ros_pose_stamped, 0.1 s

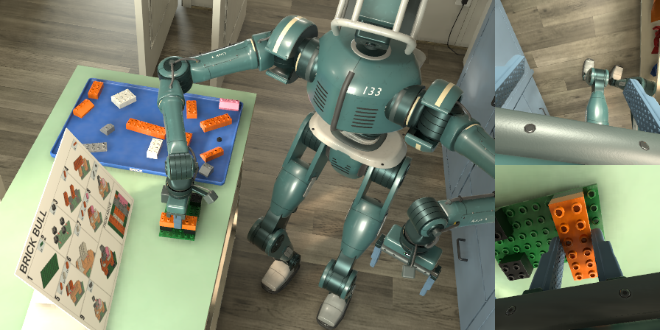R 509 -229 49, 0 -2 -100, 88 48 -2, 30. L 439 330 220, 0 0 -100, 0 -100 0, 110. Base. Camera 1268 391 1335, -59 -34 -74, -56 82 8
right_pose: {position: {x: 0.5095, y: -0.2293, z: 0.0486}, orientation: {x: 0.511, y: 0.859, z: -0.011, w: 0.004}}
right_gripper: {position: 0.0305}
left_pose: {position: {x: 0.4389, y: 0.3295, z: 0.2205}, orientation: {x: 1.000, y: 0.001, z: 0.001, w: 0.001}}
left_gripper: {position: 0.1100}
base: {forward: 0.0000, left: 0.0000, turn_left: 0.000}

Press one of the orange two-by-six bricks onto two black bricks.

right_pose: {position: {x: 0.5095, y: -0.2293, z: 0.0476}, orientation: {x: 0.511, y: 0.859, z: -0.011, w: 0.004}}
right_gripper: {position: 0.0405}
left_pose: {position: {x: 0.4408, y: 0.3290, z: 0.2202}, orientation: {x: 1.000, y: 0.001, z: 0.000, w: 0.000}}
base: {forward: 0.0000, left: 0.0001, turn_left: 0.000}
